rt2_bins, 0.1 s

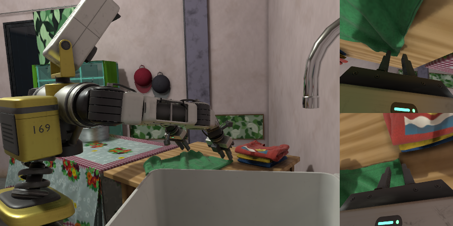R 707 -143 39, 58 3 -81, -1 -100 -4, 31. L 710 111 42, 60 -4 -80, 1 100 -5, 30. Base. Camera -337 -827 400, 71 70 -12, 70 -71 -5

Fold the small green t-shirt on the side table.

0 128 128 125 128 128 128 184 129 128 124 128 128 128 185 128 128 128
